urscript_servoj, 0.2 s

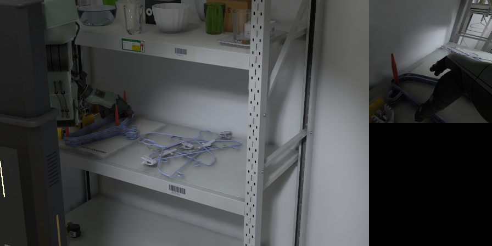R joints -34 39 62 -52 -95 116, 746 223 62, 48 -6 -87, 14 -98 14, 114, tips 19 -9 149, 31 125 149, 8 122 150, -13 48 80. Torso joints 535. Base. Camera -1274 -1101 901, 84 41 -35, 44 -90 -1
servoj([-0.5960, 0.6854, 1.0746, -0.9158, -1.6527, 2.0257])
rq_move(4)
set_thumb([0.019, -0.009, 0.149])
set_index([0.031, 0.125, 0.149])
set_middle([0.008, 0.122, 0.150])
set_ring([-0.013, 0.048, 0.080])
set_torso([0.535])
set_base([0.000, 0.000, 0.0000])

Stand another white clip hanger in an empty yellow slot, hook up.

servoj([-0.5962, 0.6865, 1.0838, -0.9166, -1.6591, 2.0176])
rq_move(3)
set_middle([0.008, 0.121, 0.150])
set_ring([-0.014, 0.048, 0.080])
set_base([0.000, 0.000, -0.0003])
